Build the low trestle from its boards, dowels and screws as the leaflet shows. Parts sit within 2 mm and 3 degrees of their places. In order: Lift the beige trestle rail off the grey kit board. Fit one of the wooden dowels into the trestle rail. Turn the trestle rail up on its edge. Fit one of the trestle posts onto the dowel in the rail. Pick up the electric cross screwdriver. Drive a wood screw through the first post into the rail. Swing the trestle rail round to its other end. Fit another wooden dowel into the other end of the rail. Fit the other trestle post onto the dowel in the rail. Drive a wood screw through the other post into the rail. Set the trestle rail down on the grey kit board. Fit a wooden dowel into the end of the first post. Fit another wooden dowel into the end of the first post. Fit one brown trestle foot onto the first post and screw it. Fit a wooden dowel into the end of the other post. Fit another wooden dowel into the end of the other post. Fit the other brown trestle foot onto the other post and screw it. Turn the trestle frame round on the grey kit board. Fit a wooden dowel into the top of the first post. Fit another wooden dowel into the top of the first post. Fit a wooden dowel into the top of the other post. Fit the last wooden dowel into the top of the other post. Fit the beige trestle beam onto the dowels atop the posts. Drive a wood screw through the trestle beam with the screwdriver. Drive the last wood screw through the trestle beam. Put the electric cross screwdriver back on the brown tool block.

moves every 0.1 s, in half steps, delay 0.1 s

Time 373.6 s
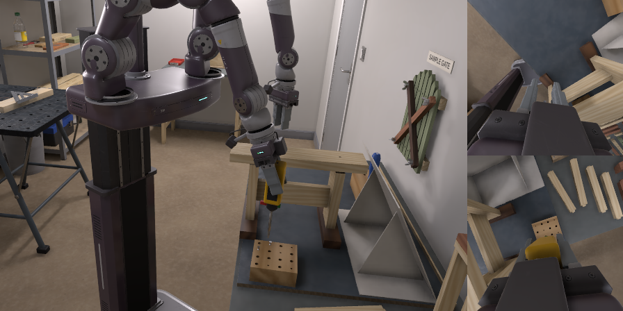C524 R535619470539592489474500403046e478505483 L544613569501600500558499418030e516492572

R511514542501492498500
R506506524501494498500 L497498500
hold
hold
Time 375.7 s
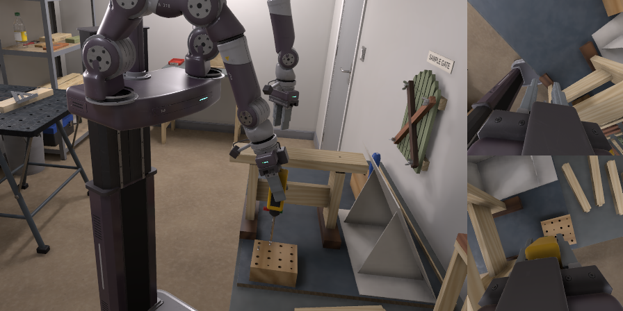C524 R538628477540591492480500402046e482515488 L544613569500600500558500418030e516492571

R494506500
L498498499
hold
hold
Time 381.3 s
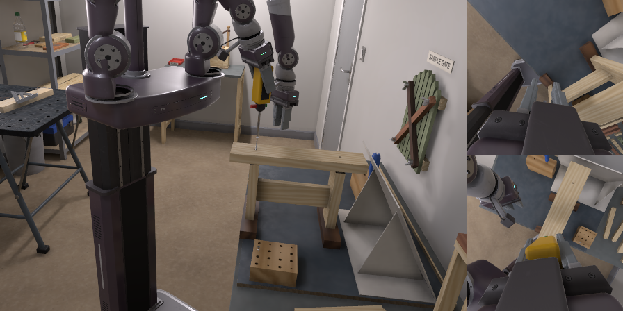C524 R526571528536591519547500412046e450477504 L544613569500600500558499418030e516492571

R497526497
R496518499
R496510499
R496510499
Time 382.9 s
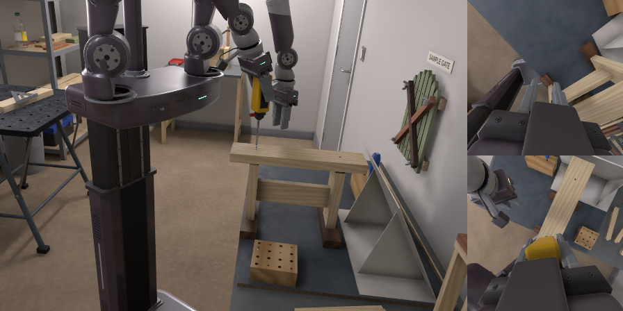C524 R525577528536591519548500412046e454479504 L543613569501600500558499418030e516492571

R498522499
R498522499
hold
R497522497
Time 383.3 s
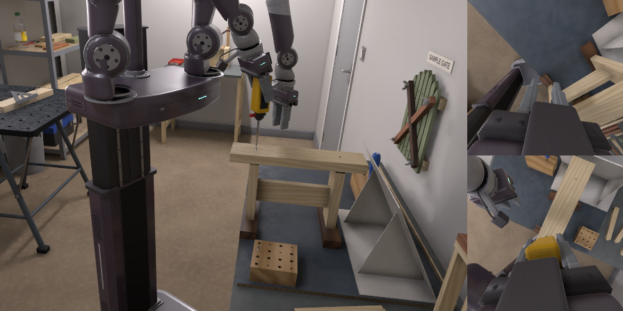C524 R526577528536591519548500412046e454479505 L543613569501600500558499418030e516492571

hold
hold
R498522499
hold
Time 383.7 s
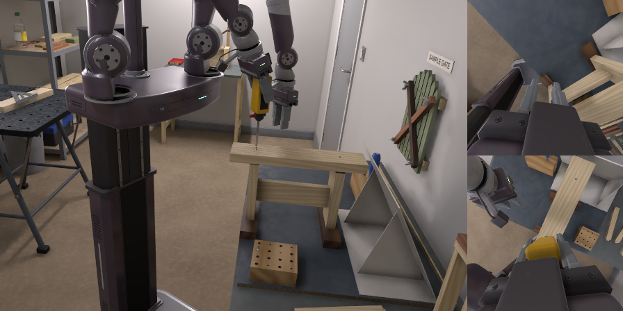C524 R525577528536591519548500412046e454479505 L543613569501600500558499418030e516492571

hold
hold
R497520497
hold
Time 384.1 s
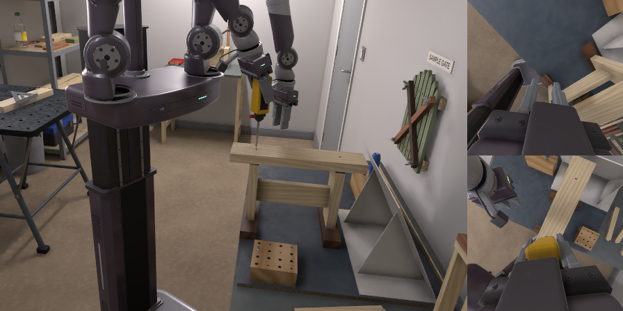C524 R526578528536591519548500412046e454480505 L543613569501600500558499418030e516492571

R497520497
hold
hold
R498520499
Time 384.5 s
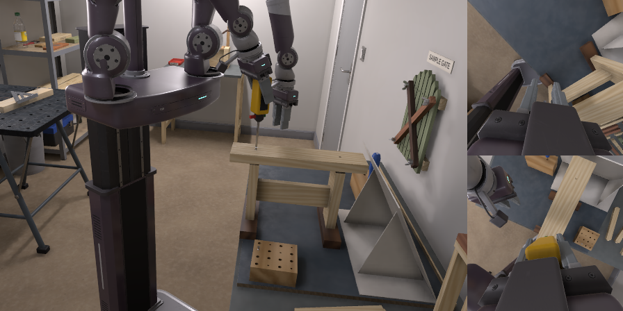C524 R525578528536591519548500412046e454480505 L543613569501600500558499418030e516492571

hold
R497520497
hold
hold
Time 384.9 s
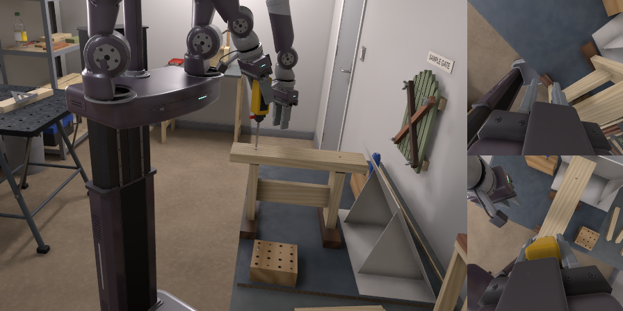C524 R525578528536591519548500412046e455480505 L543613569501600500558499418030e516492571

R498520499
hold
R497520497
hold
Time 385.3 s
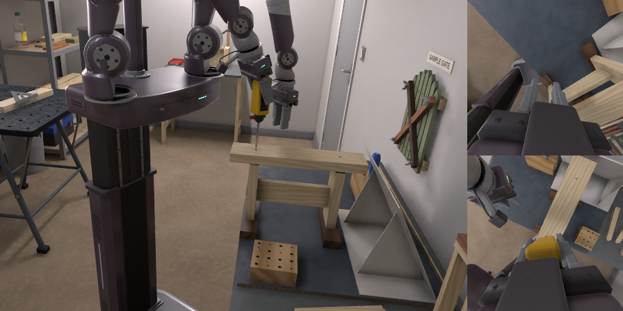C524 R526579528536591519548499412046e455480505 L543613569501600500558499418030e516492571

hold
hold
hold
hold
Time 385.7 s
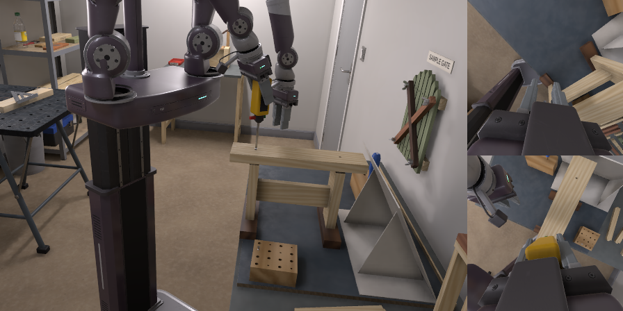C524 R525579528536591519548500412046e455480505 L543613569501600500558499418030e516492571

hold
hold
R497520497
R497522497
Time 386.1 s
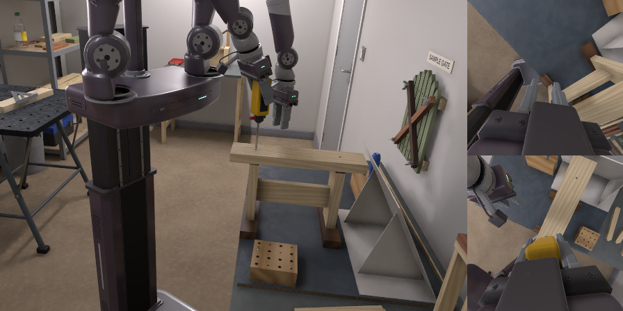C524 R525579528536591519548500412046e455480505 L544613569501600500558499418030e516492571

R497524497
hold
R500526497
hold
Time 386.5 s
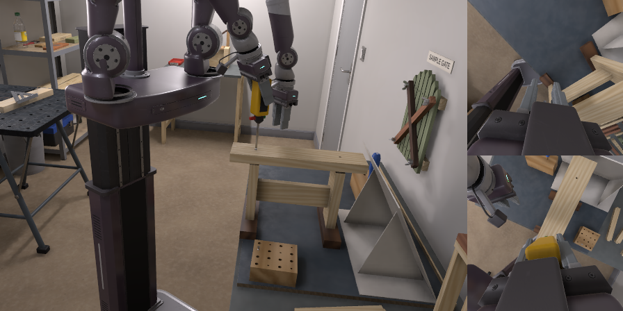C524 R525579528536591519548499412046e455480505 L543613569501600500558499418030e516492571

hold
R497526497
hold
hold
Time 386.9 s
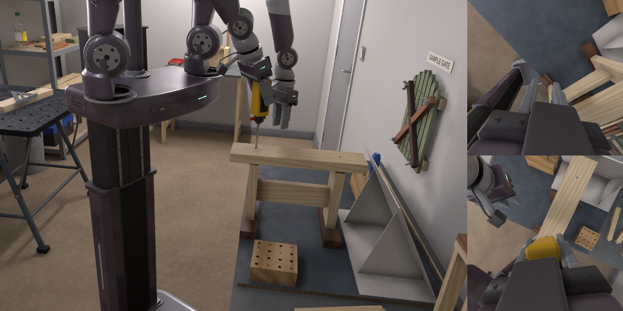C524 R525580528536591520548500412046e455480505 L543613569501600500558499418030e516492571

hold
hold
R500526497
hold
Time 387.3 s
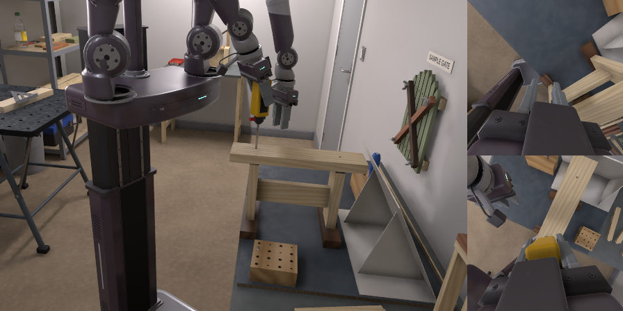C524 R525580528536591520548500413046e455480505 L543613569501600500558499418030e516492571

hold
R497526497
hold
hold
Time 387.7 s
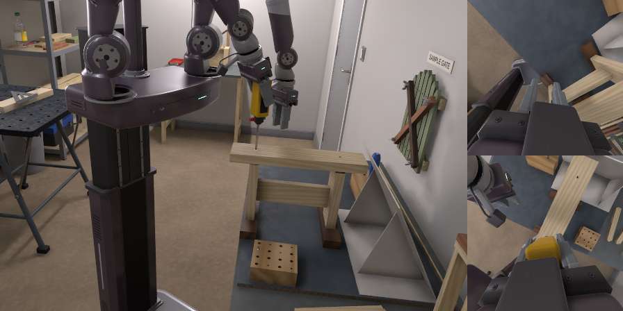C524 R525580528536591520549500413046e456481505 L543613569501600500558499418030e516492571

hold
hold
R498526496
hold
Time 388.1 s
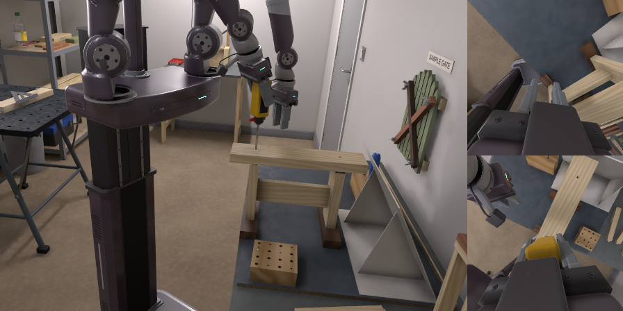C524 R525580528536591520549500413046e456481505 L543613569501600500558499418030e516492571

hold
hold
R498528499
hold
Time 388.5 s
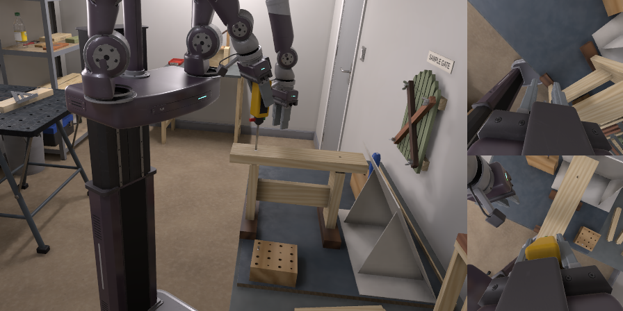C524 R525580528536591520549500413046e456481505 L543613569501600500558499418030e516492571

hold
R498528496
hold
R498528496
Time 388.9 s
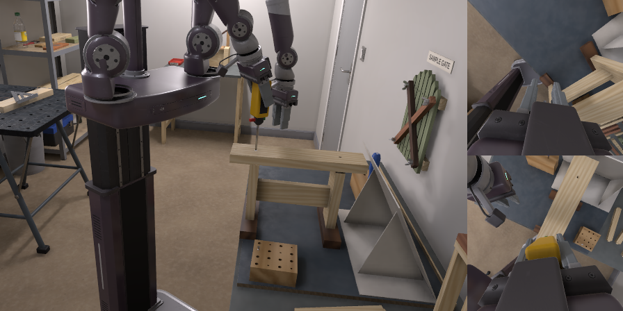C524 R525580528536591520549500413046e456481505 L543613569501600500558499418030e516492571

hold
R498530496
hold
hold
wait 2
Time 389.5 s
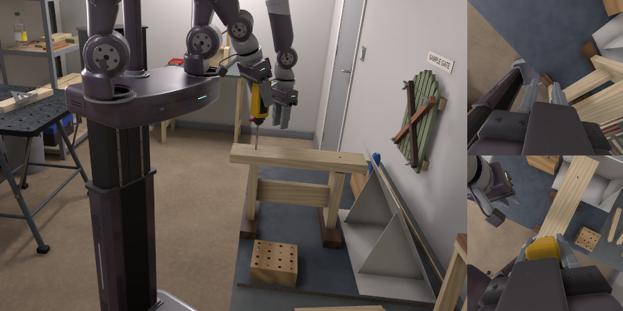C524 R525581528536591520549500413046e456481505 L543613569501600500558499418030e516492571

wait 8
R500504497
R500476494
R501448477499512502500
R500436452496518499500
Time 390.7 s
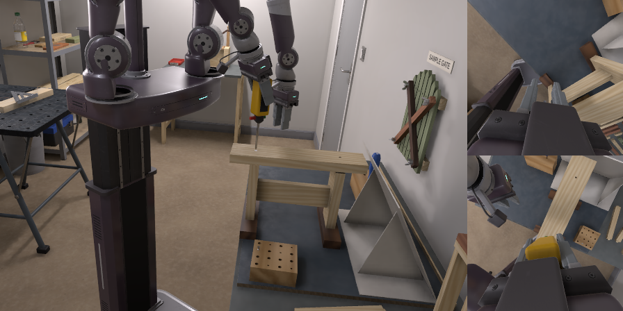C524 R526578528536591519547500412046e455480505 L544613569500600500558499418030e516492571

R498476421494530500500
R501524397494540500500
R503560391494542500500
R503576394494538500500
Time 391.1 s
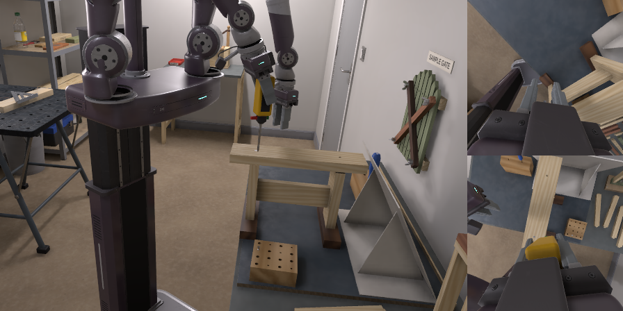C524 R527576510539592508525497403046e452477501 L543613569501600500558499418030e516492571

R504582399496534499500
R501586405498532499500
R500588409501532498500
R499590411503530497500
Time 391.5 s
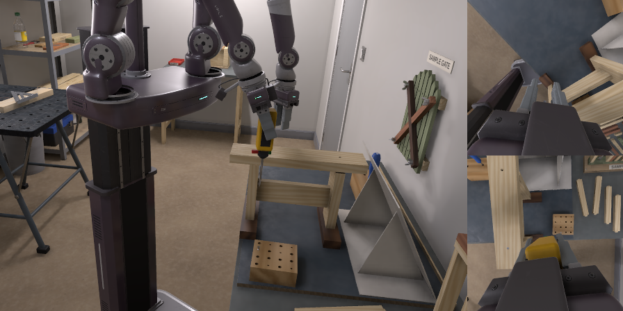C524 R529594490539592497502496400046e463484496 L544613569500600500558499418030e516492571

R499592416503526497500
R501590423503522497500
R501576442503516497500
R499558462501512498500
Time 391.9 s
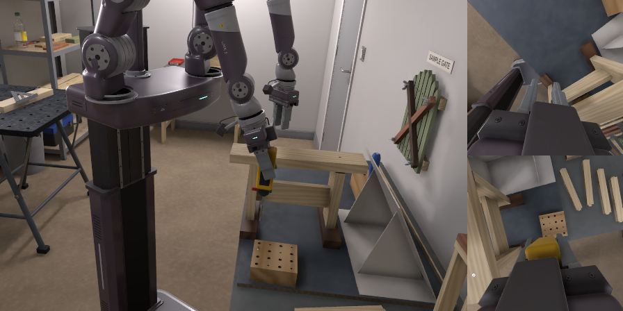C524 R530614475540592493484499401046e475498487 L544613569500600500558499418030e516492571

R497536479
R496518489500504500500
R495506496
hold
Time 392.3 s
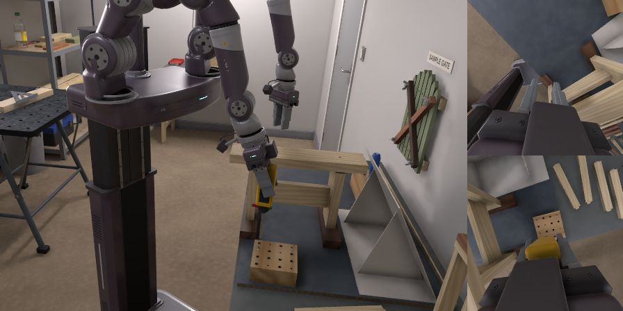C524 R530622471539592491480499402046e479505483 L544613569500600500558499418030e516492571

hold
hold
R497516500
R496532502
R496530502
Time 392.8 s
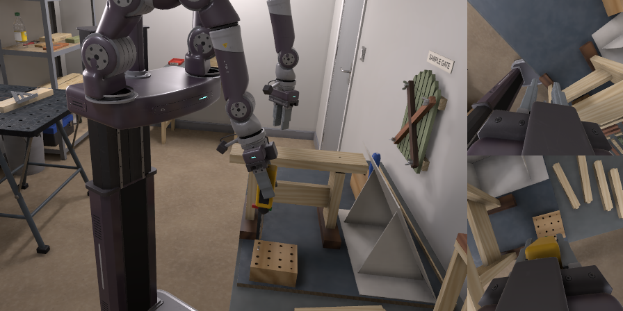C524 R530623471539592491480499402046e480507483 L544613569500600500558500418030e516492571

R499518502
R497512500
R497508500
R494508500
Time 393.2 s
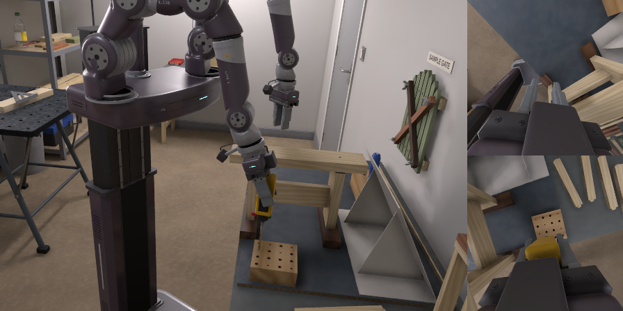C524 R530628471539592491480500402046e483511482 L544613569500600500558499418030e516492571

hold
hold
hold
hold
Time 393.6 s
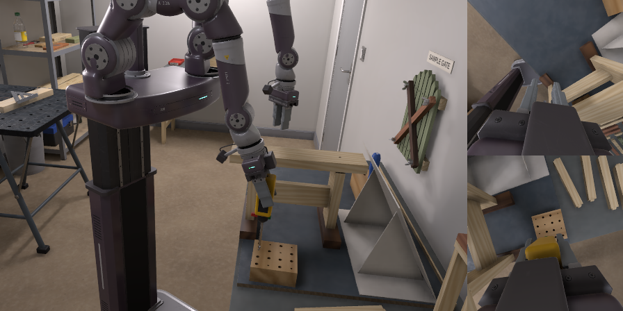C524 R530629471540591491480500402046e483512482 L544613569500600500558499418030e516492571

hold
hold
hold
hold
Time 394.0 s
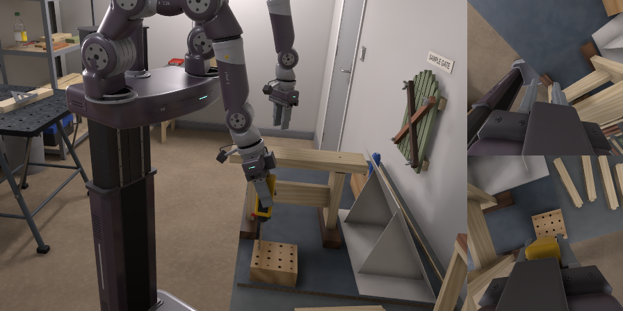C524 R530629471540591491480500402046e483512482 L544613569500600500558499418030e516492571

hold
hold
hold
hold
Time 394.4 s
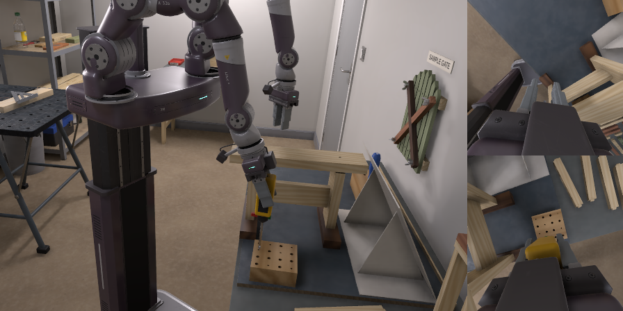C524 R530629471539591491480500402046e483512482 L544613569500600500558499418030e516492571

R496494499
R496480499
R498462499
R497448500
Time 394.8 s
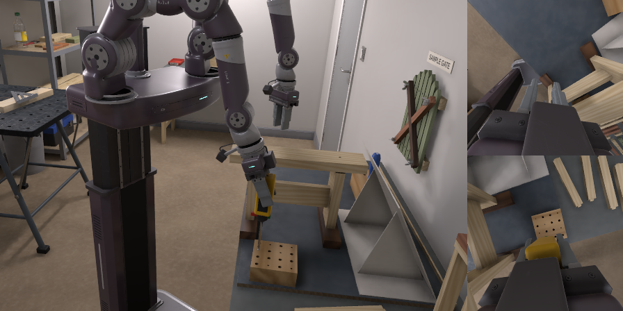C524 R530628471539592491480499402046e482510482 L544613569500600500558500418030e516492571

R493436499
R490426494501502498500
R476416476500510500500
R459408456499518502500
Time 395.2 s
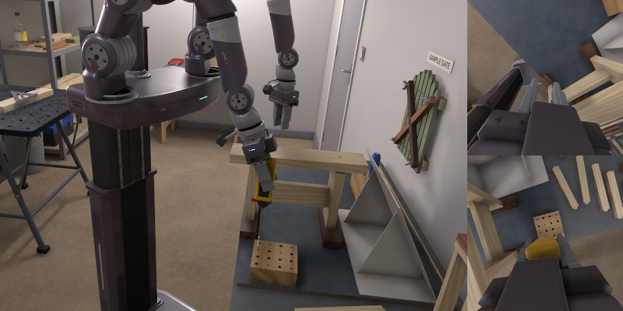C524 R529615470540591491479500402046e477500483 L544613569500600500558499418030e516492571

R439408439497524500500
R427414428499528502500
R421422420499532502500
R420428416499534502500
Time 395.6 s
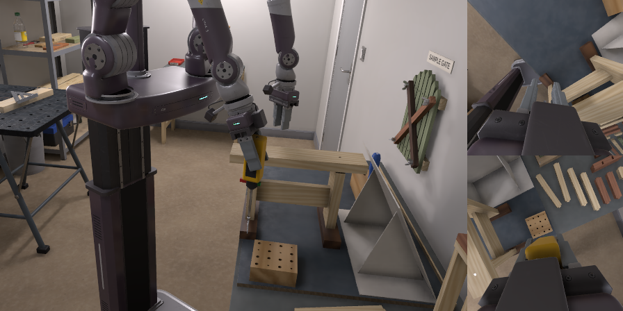C524 R518597459537591484464499407046e462486482 L544613569500600500558500418030e516492571

R418432414499534502500
R417434413499534502500
R414436413499536502500
R412440412499536502500
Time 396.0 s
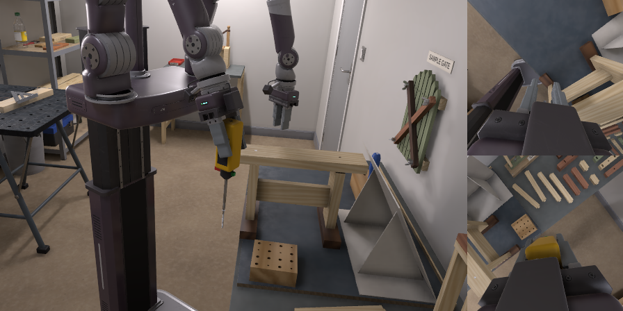C524 R502583442532592476443498418046e447477481 L544613569500600500558500418030e516492571

R409442412500536500500
R411442411498536499500
R411444414499536502500
R411446414499536502500
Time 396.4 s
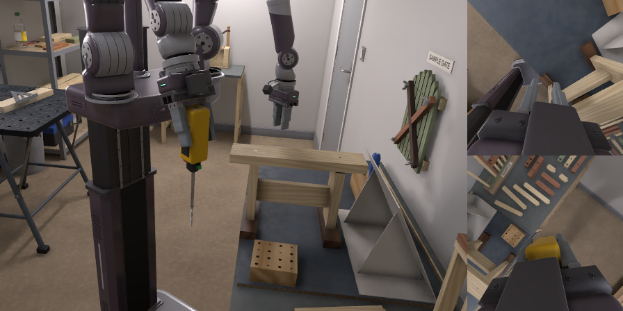C524 R484572423526592469424499435046e436473482 L544613569500600500558499418030e516492571

R411448414500536500500
R411450414500534500500
R411450414497534500500
R415452417497534500500
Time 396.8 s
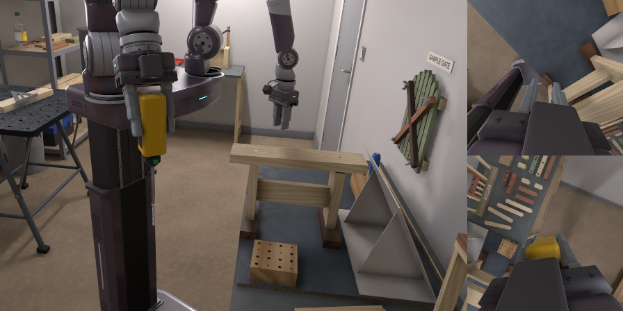C524 R466561405517592465411500455046e432472480 L544613569500600500558499418030e516492571

R425460428500530500500
R438466443500524500500
R462478467498514499500
R485490490
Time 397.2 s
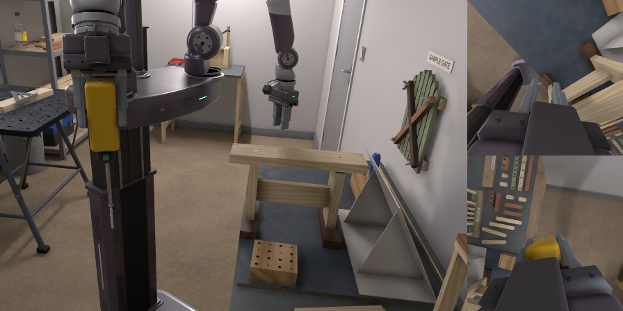C524 R451554390510592462403500475046e430473474 L544613569500600500558499418030e516492571

hold
hold
hold
hold
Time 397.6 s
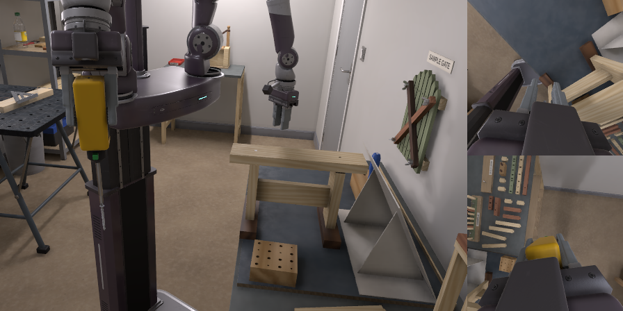C524 R449553388510592461403500477046e429473473 L544613569500600500558500418030e516492571

R500496503
hold
hold
R499498504
hold
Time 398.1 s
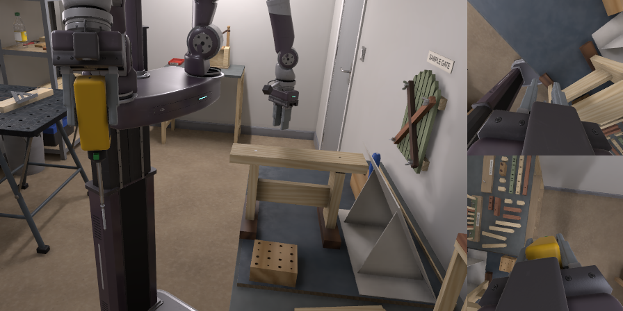C524 R450553388510592461403500477046e429473473 L544613569500600500558500418030e516492571

hold
B499503504
B497512516
R500494506 B493524532
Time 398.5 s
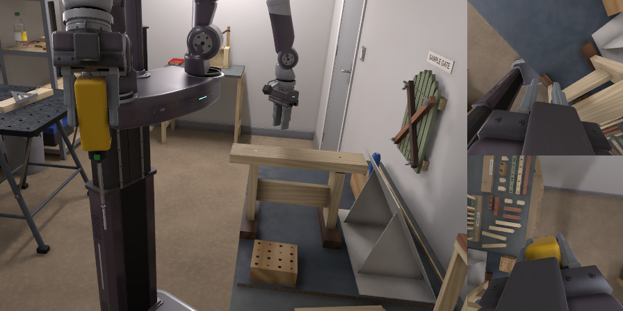C524 R450553388510592461403501476046e430473473 L544613569501600500558500419030e516492572

B489536547
B486545559
B485550567
B484552570
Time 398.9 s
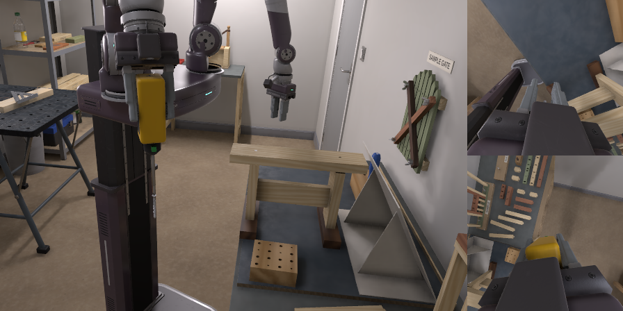C524 R474553404515592463407501464046e443473487 L544613595501600500568500426030e517492596

R493498496500500500500 B484550568
B485545561
B488536550
B492525535
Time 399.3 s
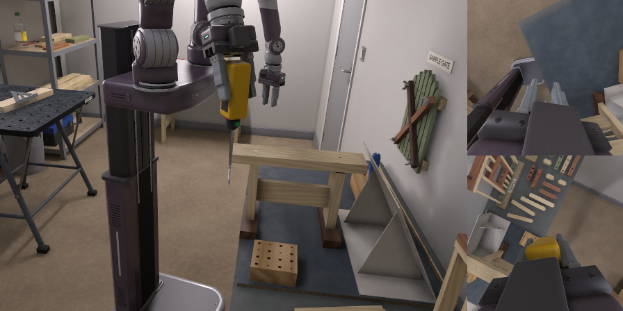C524 R507552437521592466415500447046e460473510 L538613638500600500581499441030e511492631

B496513518
B500508510
B503514518
B504527535
